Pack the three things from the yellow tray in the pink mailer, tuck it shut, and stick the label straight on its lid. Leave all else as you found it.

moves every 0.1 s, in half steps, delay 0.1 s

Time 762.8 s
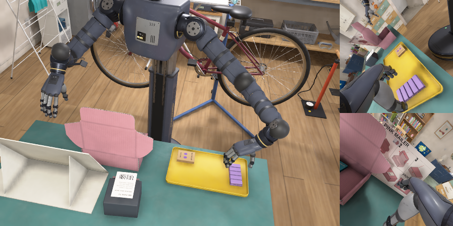C538 R401695500500600500482500402096t515488623i521606624m504606625r487607622l472604602e387688590 L586722458498599486599500485078t515500624i521407625m504407625r487407622l472406607e596674533

L497538500500494500500t500494500i500506500m500505500r500505500
L498546501500494500500i500506500m500505500r500505500
L500542500500496500500t500495500i500505500m500505500r500505500
L500534500t500497500i500502500m500501500
L500528500t500491500i500505500m500502500
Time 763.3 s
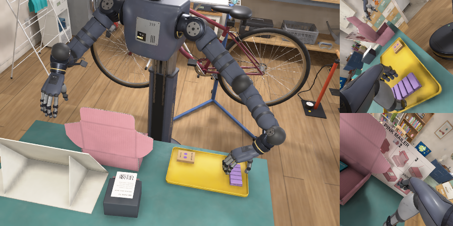C538 R401695500500600500482500402096t515488623i521606624m504606625r487607622l472604602e387688590 L586733458499599487599500488064t515493624i521415625m504413625r487413622l472413609e594677533

L500526500t500498500i500502500
L500524500t500492500i500505500m500504500
L500514500t500503500i500498500m500502500
hold
L500504500
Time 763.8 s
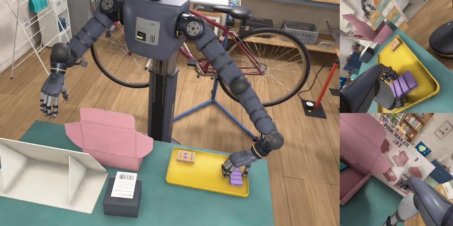C538 R401695500500600500482500402096t515488623i521606624m504606625r487607622l472604602e387688590 L586738458498599486599500488056t515488624i521418625m504416625r487415622l472413609e592679532

hold
Lt500496500i500504500m500504500r500504500l500505500
Lt500495500i500505500m500505500r500505500
Lt500495500m500505500r500505500l500505500
Lt500496500i500505500m500505500r500505500l500505500
Lt500496500i500505500m500505500r500505500l500505500
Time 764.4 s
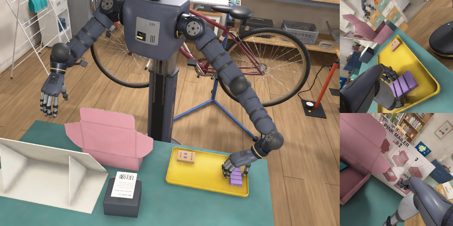C538 R401695500500600500482500402096t515488623i521606624m504606625r487607622l472604602e387688590 L585738458498599486599500488052t515487624i521419625m504420625r487419622l472419609e592679532

Lt500496500m500505500r500505500l500505500
Lt500501500i500505500m500500499r500505500l500505500
Li500505500m500499500r500501500l500505500
Ll500505500
Li500505500r500499500l501505500
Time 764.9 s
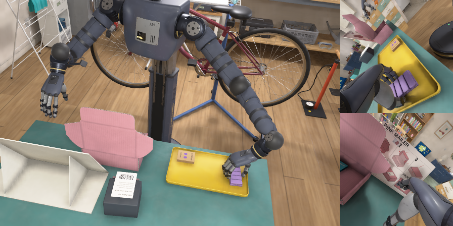C538 R401695500500600500482500402096t515488623i521606624m504606625r487607622l472604602e387688590 L585738458498599486599500488049t515487625i521423625m504423625r487424622l472426609e592679532

Ll501505500
Li500501500l500505500
Lt500491499i500503499m500503499r500501500l500495500
Lt501483498i500507499m500505499r500502499
L503502500t501478496i500511498m500506498r500503499
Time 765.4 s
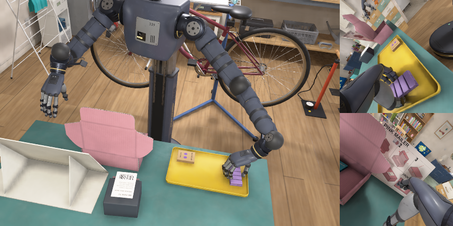C538 R401695500500600500482500402096t515488623i521606624m504606625r487607622l472604602e387688590 L585738458498599486599500488048t515486624i521423625m504423626r487424622l472432609e592679532

L503488500i500512499r500504499
L500470500i500514498m500507498l500501500
L490450503
L475442507t500480496
L444452515m501506499
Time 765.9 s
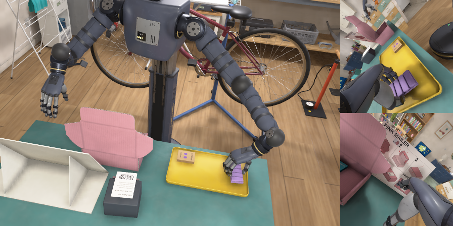C538 R401695500500600500482500402096t515488623i521606624m504606625r487607622l472604602e387688590 L585732458499599486599500488045t516484624i521424625m504424625r487424621l472427609e594678534

L411468523
L398478525
L398480525
L397482526500502503500
L397482526
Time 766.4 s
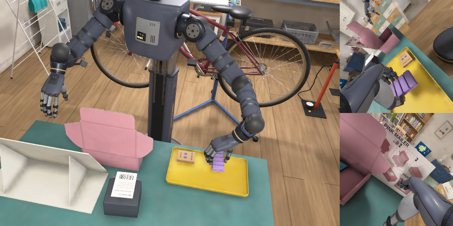C538 R401695500500600500482500402096t515488623i521606624m504606625r487607622l472604602e387688590 L562723463499599486599499488045t516484624i521424625m504424625r487425621l472427609e596683540

L397482526500502500500
L397482524500502500500
L397482524
L398482525501502502500
L397484524
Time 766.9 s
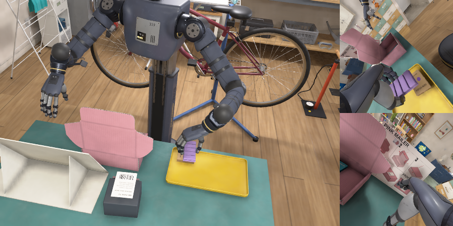C538 R401695500500600500482500402096t515488623i521606624m504606625r487607622l472604602e387688590 L533718470499599486599499487045t516484624i521424625m504424625r487425621l472427609e589689539

L396486522
L395490520498502501500
L395494518
L394498516
L394500513501502502500
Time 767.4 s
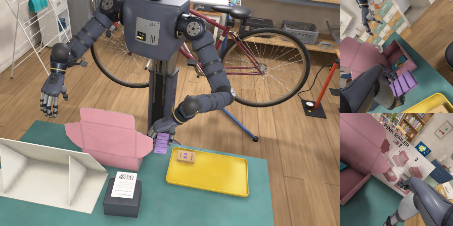C538 R401695500500600500482500402096t515488623i521606624m504606625r487607622l472604602e387688590 L504715476499599486599499485045t516484624i521424625m504424625r487425621l472427609e575693532

L394502513e421516480
L394502513
L395500515498502501500
L395500515
L394502513
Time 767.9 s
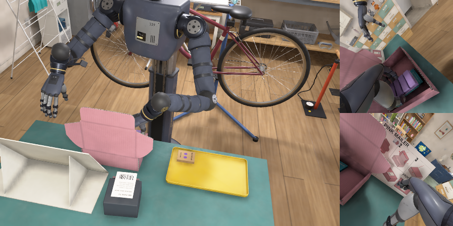C538 R401695500500600500482500402096t515488623i521606624m504606625r487607622l472604602e387688590 L475715480498599487599500484045t516484624i521424625m504424625r487425621l472427609e554697526

L396500512
L415500510500502500500
L439500509
L469500506
L491500502
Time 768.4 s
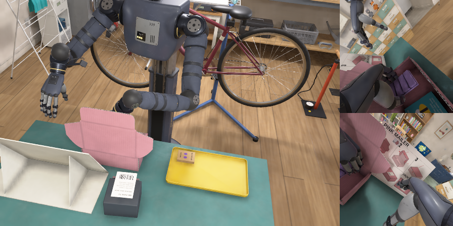C538 R401695500500600500482500402096t515488623i521606624m504606625r487607622l472604602e387688590 L450716483498599487598499483045t516484624i521424625m504424625r487425621l472427609e535695523

hold
hold
L501520502
L501542502
L500564500
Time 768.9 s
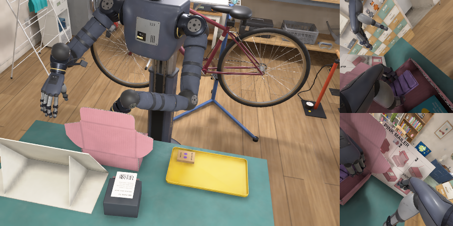C538 R401695500500600500482500402096t515488623i521606624m504606625r487607622l472604602e387688590 L449718483498599486598500483045t516484624i521424625m504424625r487425621l472427609e534695524

L500574500
L501566502
L500548500
L500534500498500501500
L501524502
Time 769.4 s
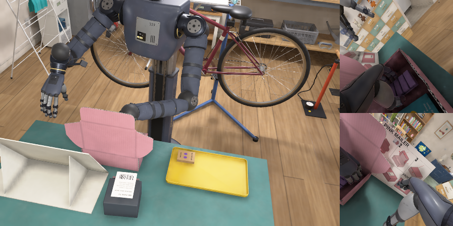C538 R401695500500600500482500402096t515488623i521606624m504606625r487607622l472604602e387688590 L449735483498599487598500483045t516484624i521424625m504424625r487425621l472427609e535699528

L501514502
hold
hold
L500502500t499484497i500509498m500504499r501502500
L500500500t500495500i500503500m500502500r500501500
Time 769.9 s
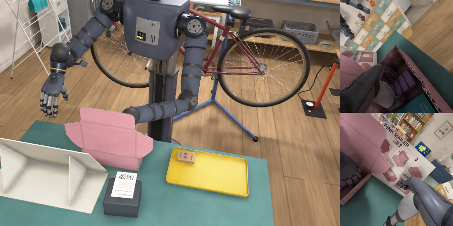C538 R401695500500600500482500402096t515488623i521606624m504606625r487607622l472604602e387688590 L449738483497599486598500483045t516484624i521424625m504424625r487425621l472428609e535700529

L500496500t500501500i500499500m500499500r500499500l500499500
L500492500t500502500i500498500m500498500r500498500l500497500
L500476503t500502500i500496500m500496500r500496500l500496500
L501456504t500503500i500496500m500495500r500495500l500495500
L502434506t500504500i500495500m500495500r500494500l501491500e497490490
